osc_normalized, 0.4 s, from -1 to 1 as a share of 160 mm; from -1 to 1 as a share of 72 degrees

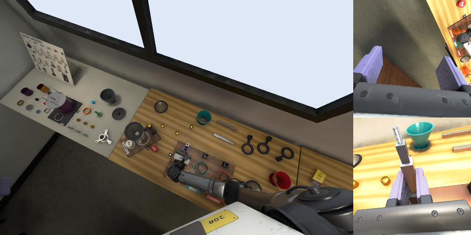R 319 -125 102, 70 -68 -21, -70 -72 0, 15. L 314 410 622, 0 0 -100, 0 -100 0, 94. Base. Head -20 69. Camera 213 -19 962, 34 -12 -93, -34 -94 0

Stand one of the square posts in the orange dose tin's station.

[0.000, 0.000, 0.000, -0.002, 0.002, -0.001, 0.37, 0.000, 0.000, 0.000, 0.000, 0.000, 0.000, -1.00, 0.000, 0.000, 0.000, 0.000, 0.000]
